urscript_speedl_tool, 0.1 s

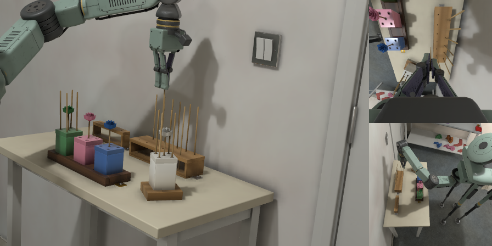R -36 266 1570, 0 100 1, 72 0 70, 2. Base. Camera 520, 2 23 97, 100 -8 0

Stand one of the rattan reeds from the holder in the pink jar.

speedl(in_tool([0.056, -0.208, -0.063, 0.00, 0.00, 0.00]), a=5)
rq_move(255)
set_base([0.000, 0.000, 0.00])
